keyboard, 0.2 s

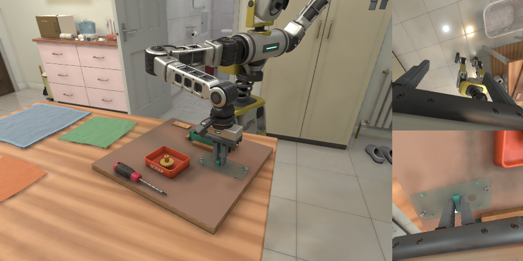R 71 430 613, 0 100 0, -83 0 55, 12. L 703 25 1059, 0 100 0, -76 0 -65, 110. Base. Camera 1400, 0 47 88, 100 0 0

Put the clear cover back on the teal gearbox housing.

R> r22 x12
